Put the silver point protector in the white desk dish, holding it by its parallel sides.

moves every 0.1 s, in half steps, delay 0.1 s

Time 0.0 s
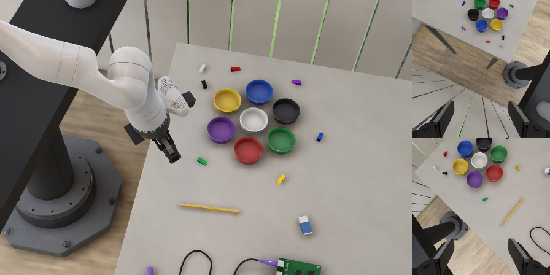C560 R477822434514598517554507416085e393716419 L514804578505596473404497474085e435711587

hold
R501504510501498498500
R505508526503496495500
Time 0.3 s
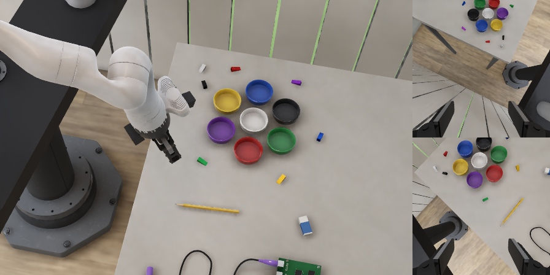C560 R477823435514597517555507416085e393716419 L514804578505596473404497474085e435711587

R510516551506490490500
R516526579508486485460
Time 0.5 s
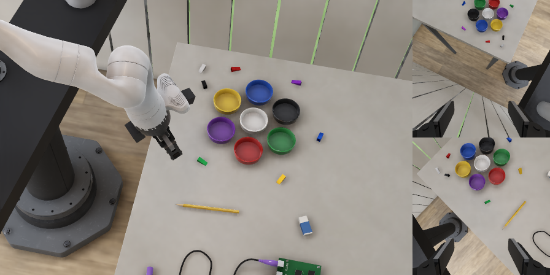C560 R478824438516597519556506418085e393715419 L514804578505596473404497474085e435711587

R518534597510482483460
R520536602511480480460
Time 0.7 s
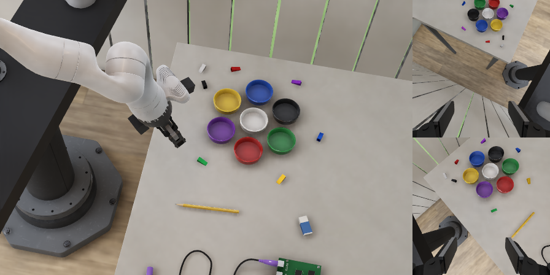C560 R481828451521595524563506423064e394716420 L514804578505596473404497474085e435711587

R520536602515482479470
R521536604515482479500
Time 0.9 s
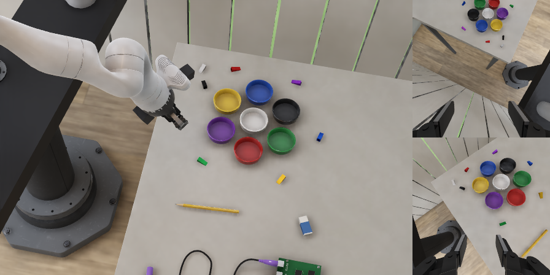C560 R482831459525592529568505427043e396717420 L514804578505596473404497474085e435711587

R522540602515480479500
R520540602517480481500
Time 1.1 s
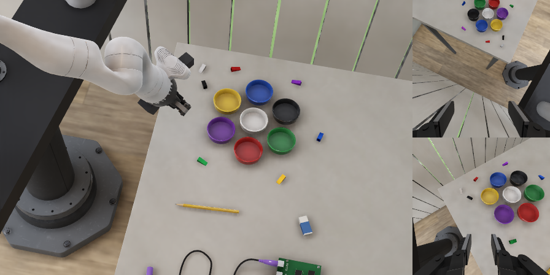C560 R485836474530587538575503434034e402720419 L514804578505596473404497474085e435711587

R521544600518482483500
R523546599518482483500
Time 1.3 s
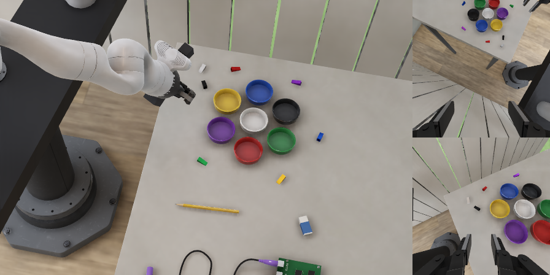C560 R487841484532583546579502439034e410724417 L514804578505596473404497474085e435711587

R522548594518482483500
R520548581519484484500
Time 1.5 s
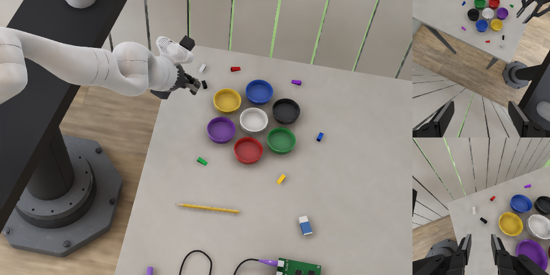C560 R490847495534578553584501445034e419731414 L514804578505596473404497474085e435711587

R515540560516488489500
R510528537510492493500
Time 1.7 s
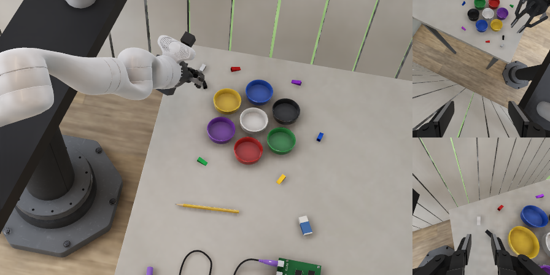C560 R491851502534574559586501450035e427740410 L514804578505596473404497474085e435711587

R507514519507496494500
hold
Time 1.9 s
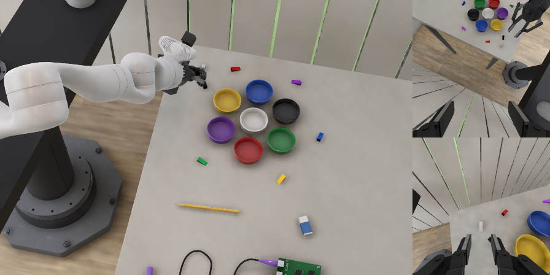C560 R492853504534571561587500451034e431743408 L514804578505596473404497474085e435711587

hold
hold
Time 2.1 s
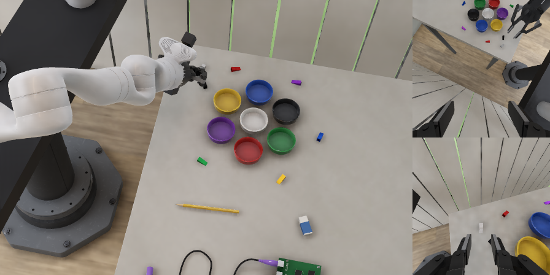C560 R492853505535571561587500451035e431744408 L514804578505596473404497474085e435711587

R500502500
hold
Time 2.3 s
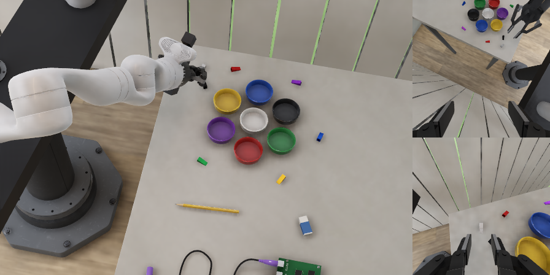C560 R492853505534571561587500451034e431744407 L514804578505596473404497474085e435711587

R502502501
R505510511
R510522522498502501500
